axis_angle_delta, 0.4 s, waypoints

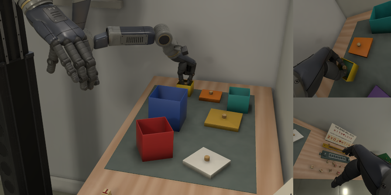R 463 -240 357, 0 0 -100, 100 0 0, 96, tips 15 -12 123, 21 106 124, 4 106 125, -13 107 122, -28 104 102. L 333 501 50, 1 -2 -100, -39 -92 1, 5, tips 14 -31 125, 16 -57 126, 7 -45 64, -10 -42 57, -22 -42 52. Base. Camera 966 -708 625, -51 74 -43, 82 57 0

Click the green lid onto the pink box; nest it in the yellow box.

right position: 0.0 0.0 0.0; rotation: -0.17 -0.99 -0.01 0.1
left position: 0.0 0.0 -0.2; rotation: 0.10 0.64 -0.76 0.1; gripper: 0.0; thumb: 0.1 -0.9 -0.2; index: 0.1 0.9 -0.3; middle: 0.0 0.1 0.1; ring: 0.0 0.0 0.0; little: 0.0 0.0 0.0
